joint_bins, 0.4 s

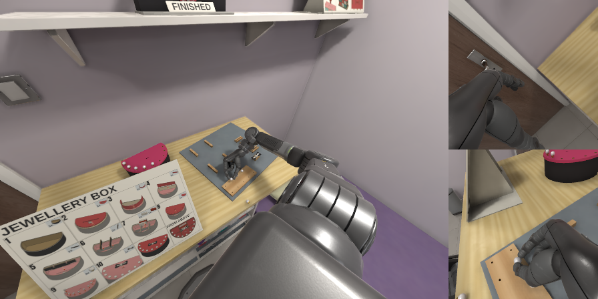R joints 2 60 -6 75 115 -86 -39, 309 -397 44, -49 53 -70, 78 62 -7, 1, tips 15 35 124, 16 58 125, 7 44 67, -10 41 60, -21 40 54. L joints 86 40 -57 45 82 -74 -27, 657 376 281, -1 0 -100, -89 45 1, 96, tips 15 13 123, 23 -104 125, 6 -106 126, -10 -40 66, -21 -39 59. Torso joints 313. Base. Head -47 43. Camera 61 -62 628, 47 -53 -70, -73 -68 2

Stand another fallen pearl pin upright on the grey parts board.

130 127 126 126 126 127 128 0 128 128 128 128 128 128 128 128 128 128 128 128 128 128 128 128 128 128 128 128 128 128 255 128 128 128 128 128 128 128 128 128 128 128 128 128 128 128 128 128 128 128 128 128
